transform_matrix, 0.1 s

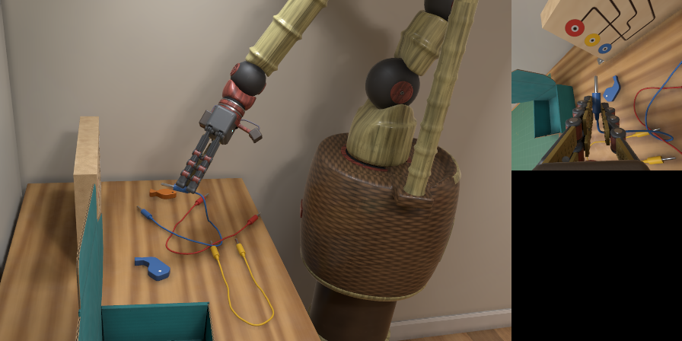R 472 241 192, 35 58 -73, 2 -79 -62, 14. Camera 302 1241 734, 2 -90 -44, -99 -8 10
matrix: 0.937 0.021 0.349 0.472 -0.199 -0.788 0.583 0.241 0.287 -0.615 -0.734 0.192; gripper: 0.014

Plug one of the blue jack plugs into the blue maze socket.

matrix: 0.962 0.088 0.259 0.515 -0.098 -0.773 0.627 0.238 0.255 -0.628 -0.735 0.163; gripper: 0.000
